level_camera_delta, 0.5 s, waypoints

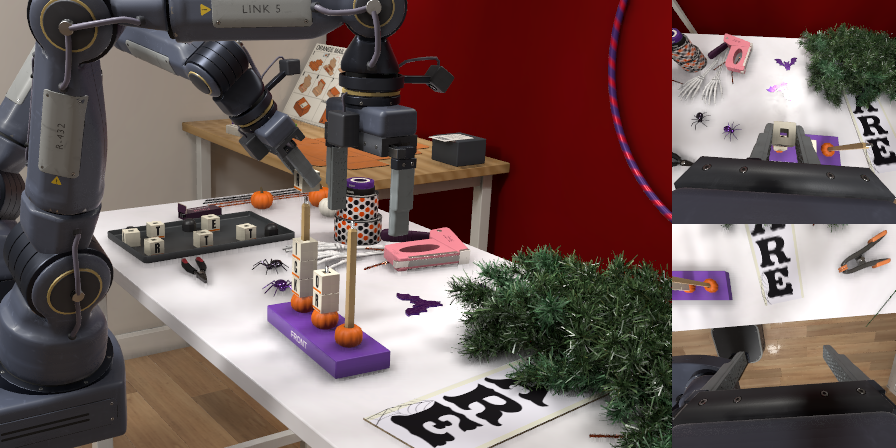R 41 268 997, 0 100 0, 54 0 -84, 110. L -37 319 1387, 57 77 30, 47 0 -88, 29. Base. Camera 571, 1 27 96, 100 -3 0

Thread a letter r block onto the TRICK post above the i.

R500500500500500500500 L499530501500500500494
